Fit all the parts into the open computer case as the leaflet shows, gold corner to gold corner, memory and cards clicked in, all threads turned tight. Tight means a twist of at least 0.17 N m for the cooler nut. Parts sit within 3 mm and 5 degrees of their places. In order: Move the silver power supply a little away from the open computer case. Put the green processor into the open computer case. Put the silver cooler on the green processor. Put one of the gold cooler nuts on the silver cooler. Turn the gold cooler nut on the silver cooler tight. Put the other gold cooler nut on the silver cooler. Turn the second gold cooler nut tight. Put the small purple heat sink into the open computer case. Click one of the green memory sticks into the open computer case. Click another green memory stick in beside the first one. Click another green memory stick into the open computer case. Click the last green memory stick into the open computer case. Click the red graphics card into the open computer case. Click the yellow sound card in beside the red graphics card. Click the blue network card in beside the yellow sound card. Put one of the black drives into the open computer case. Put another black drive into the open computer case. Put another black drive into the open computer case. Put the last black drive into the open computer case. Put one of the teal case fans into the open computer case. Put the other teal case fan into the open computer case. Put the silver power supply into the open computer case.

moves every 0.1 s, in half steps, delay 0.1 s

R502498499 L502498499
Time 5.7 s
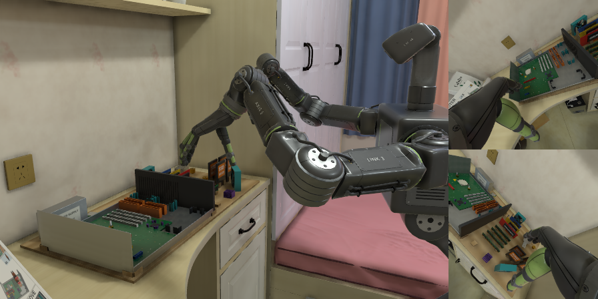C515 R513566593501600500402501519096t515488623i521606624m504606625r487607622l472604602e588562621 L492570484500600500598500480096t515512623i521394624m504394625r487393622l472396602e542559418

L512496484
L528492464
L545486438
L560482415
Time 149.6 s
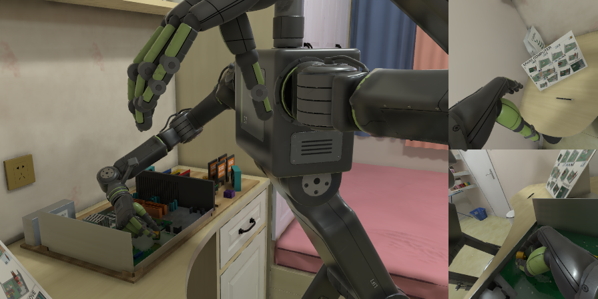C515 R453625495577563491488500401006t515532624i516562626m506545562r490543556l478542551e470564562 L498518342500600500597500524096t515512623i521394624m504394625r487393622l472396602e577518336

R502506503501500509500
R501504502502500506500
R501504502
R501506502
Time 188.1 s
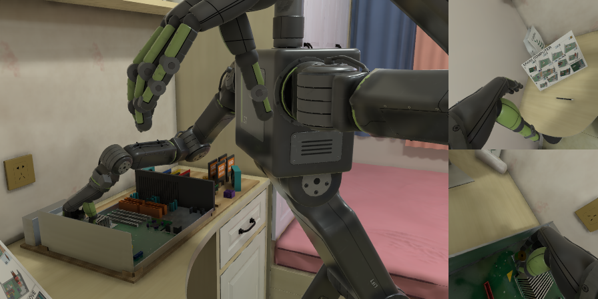C515 R405622488500600499401500483010t515529625i515564626m507543574r490540566l479539560e476577554 L498518342500600500597500524096t515512623i521394624m504394625r487393622l472396602e577518336

Rt502523491i504476490m500500497r500500498l500500498
Rt504537482i507464480r500500497
Rt505539480i508462478m500500497l501500497
R501498502500502500500t505539480i508461478m500500497r500500497l501501497
R501498502500518500500m500500497r500500497
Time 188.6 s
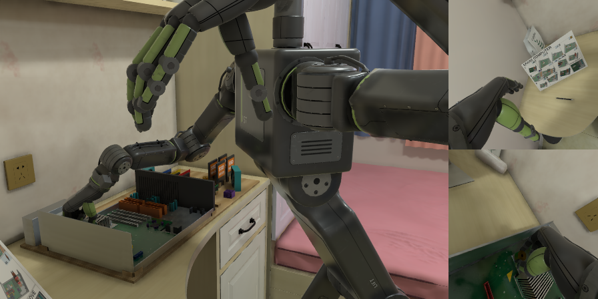C515 R405622488500600499401500483007t515531624i516562625m507544571r490540563l479539557e476577554 L498518342500600500597500524096t515512623i521394624m504394625r487393622l472396602e577518336

R501498502500534500500m500500497l500500498
R501498502500540500500m500500497r500500497l500500498e497518468
R501498502502542499500
R501498502502540499500t510539480m500500497r500501497l500501498
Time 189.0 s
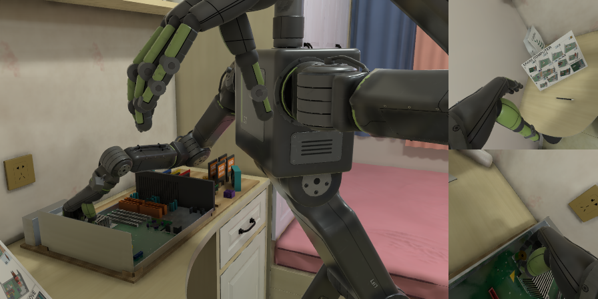C515 R405622488500600499400500508006t511532624i517562625m507544567r491540560l479539554e476582547 L498518342500600500597500524096t515512623i521394624m504394625r487393622l472396602e578518336

R501498504500534500500
R502498506500528500500t515538481m500500497l500501498
R502498506502526499500m500501498r499501499
R502498506502524499500
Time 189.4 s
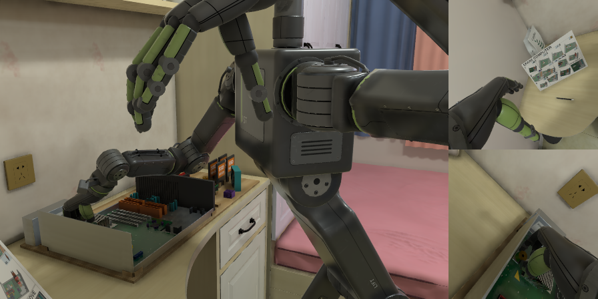C515 R405622487500600499404500529006t507532623i517562625m507544565r491541557l479540552e475584542 L498518342500600500597500524096t515512623i521394624m504394625r487393622l472396602e577518336

R503498505500524500500t518539480i506462479m500501499r499501499l500501499
R503498505500524500500
R503498505502522499500
R503498505500520497500t520539480r500501499
